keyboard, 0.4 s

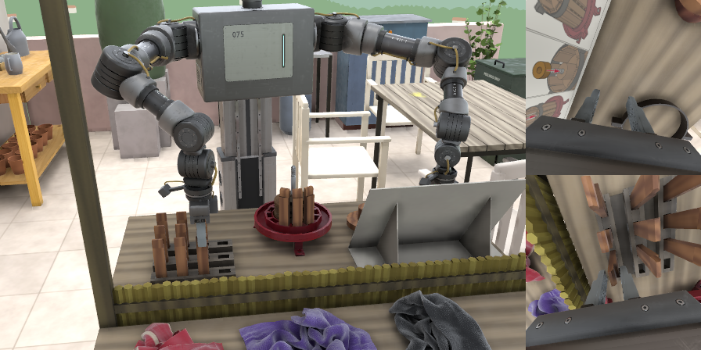R -166 670 1115, 0 100 0, -12 0 99, 24. L 525 752 1367, 0 100 0, -34 0 94, 48. Base. Camera 802, -1 41 91, 100 2 0

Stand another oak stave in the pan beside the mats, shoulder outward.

R> f1 s1 x24
